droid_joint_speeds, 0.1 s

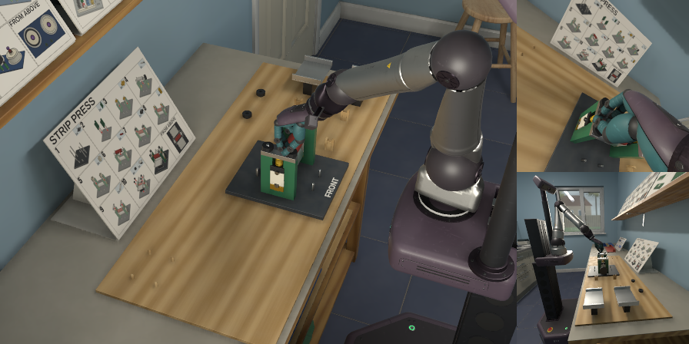R joints -80 22 -96 133 -109 -25 118, 433 -18 176, 1 1 -100, 99 -11 1, 0, tips 28 51 118, 24 56 125, 0 57 125, -10 43 56, -22 42 51. Torso joints 654. Base. Camera 15 1202 1237, 28 -70 -66, -93 -38 0

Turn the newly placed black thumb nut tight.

[-0.01, 0.00, -0.01, 0.00, 0.00, 0.00, 0.00, 1.00, -0.019, -0.060, 0.040, 0.016, 0.055, 0.022, 0.001, 0.043, 0.027, 0.001, -0.013, 0.012, -0.004, 0.000, 0.010, 0.000, 0.000, 0.000, 0.00]
